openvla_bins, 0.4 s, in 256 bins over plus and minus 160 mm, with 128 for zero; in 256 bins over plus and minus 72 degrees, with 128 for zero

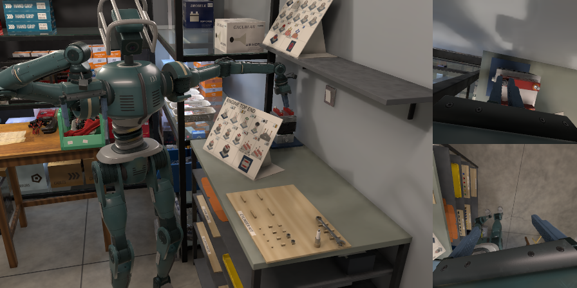R -416 -80 1247, -1 92 40, -82 22 -53, 110. L 381 -214 2128, 26 87 43, 23 37 -90, 12. Base. Camera 842, 1 -92 -40

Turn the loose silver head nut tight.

128 128 128 128 128 128 255 129 127 128 127 184 151 22 128 128 128
